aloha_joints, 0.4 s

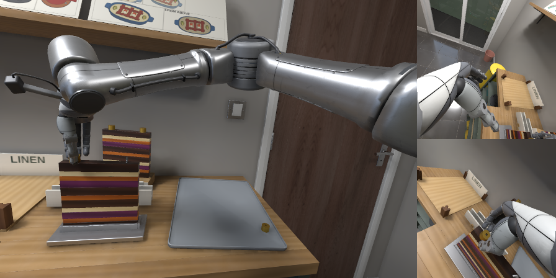R joints 101 37 -93 95 66 -76 97, 741 -25 215, 0 -1 -100, 97 -23 0, 31, tips 15 27 134, 25 74 135, 7 74 135, -11 75 132. L joints 93 82 -59 125 -108 88 -22, 575 229 370, 64 -49 -59, -36 -87 33, 104, tips 9 10 133, 25 -112 135, 7 -113 135, -11 -113 131. Torso joints 717. Base. Camera 195 89 386, 66 -72 -21, -72 -69 9
[1.622, 1.437, -1.038, 2.180, -1.884, 1.531, -0.392, 1.00, 0.009, 0.010, 0.133, 0.025, -0.112, 0.135, 0.007, -0.113, 0.135, -0.011, -0.113, 0.131, 1.762, 0.653, -1.615, 1.651, 1.159, -1.321, 1.701, 0.30, 0.015, 0.027, 0.134, 0.025, 0.074, 0.135, 0.007, 0.074, 0.135, -0.011, 0.075, 0.132, 0.717, 0.000, 0.000, 0.000]

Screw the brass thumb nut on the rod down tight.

[1.623, 1.436, -1.038, 2.181, -1.884, 1.532, -0.391, 1.00, 0.009, 0.010, 0.133, 0.025, -0.112, 0.135, 0.007, -0.113, 0.135, -0.011, -0.113, 0.131, 1.759, 0.654, -1.611, 1.647, 1.168, -1.317, 1.694, 0.26, 0.016, 0.031, 0.134, 0.025, 0.070, 0.135, 0.007, 0.070, 0.135, -0.011, 0.070, 0.132, 0.717, 0.000, 0.000, 0.000]
